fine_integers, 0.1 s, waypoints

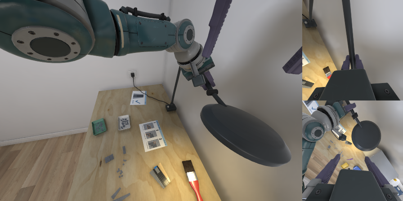R 348 18 1375, 0 0 -100, 0 -100 0, 80. L 549 41 1204, 54 -44 -71, 32 -67 66, 16. Camera 169 46 1418, 61 41 -68, 55 -84 0
34785,1788,137517,-31406,-5,10,8000,54915,4100,120421,23478,6780,5641,1585

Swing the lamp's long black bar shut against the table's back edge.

34830,1735,137547,-31417,-4,-3,8000,55009,3616,120622,23405,6630,5663,4187
